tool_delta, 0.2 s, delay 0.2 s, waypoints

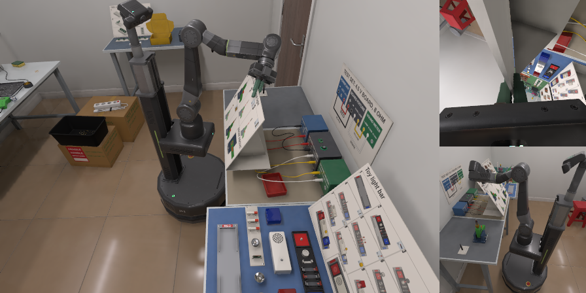R 116 565 907, -36 63 -69, 87 50 0, 3. Base. Camera 1699, -4 68 73, 100 6 0

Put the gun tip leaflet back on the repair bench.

R537576453500498500497 B500500500
